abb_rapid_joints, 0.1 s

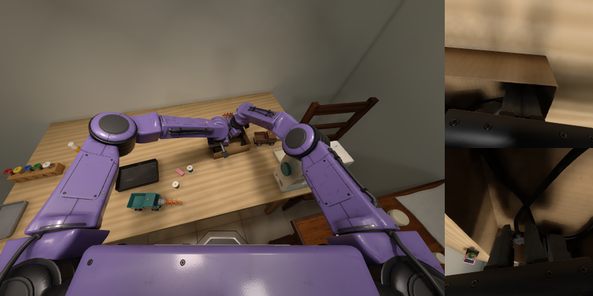R joints 89 -2 35 36 20 -65 -107, 628 13 833, -6 60 -80, -83 -48 -29, 20. L joints 94 9 59 76 -70 -70 98, 561 24 823, 18 3 -98, -19 98 0, 4. Torso joints 758. Base. Head 0 55. Camera 122 0 1463, 57 0 -82, 0 -100 0
T_ROB_R: MoveAbsJ [89.4,-1.9,34.8,36.1,20.1,-65.4,-106.6], vmax, fine, tool0;
T_ROB_R: g_MoveTo 19.8;
T_ROB_L: MoveAbsJ [94.2,9.4,59.1,76.2,-70.2,-69.7,98.4], vmax, fine, tool0;
T_ROB_L: g_MoveTo 4.1;
Set_torso [757.8];
Set_base [0.0,0.0,0.0];
Set_head [0.1,55.0];

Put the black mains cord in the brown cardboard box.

T_ROB_R: MoveAbsJ [89.3,-2.0,34.9,36.0,20.1,-65.5,-106.5], vmax, fine, tool0;
T_ROB_R: g_MoveTo 0.0;
T_ROB_L: g_MoveTo 0.0;
Set_base [-0.1,0.0,0.0];
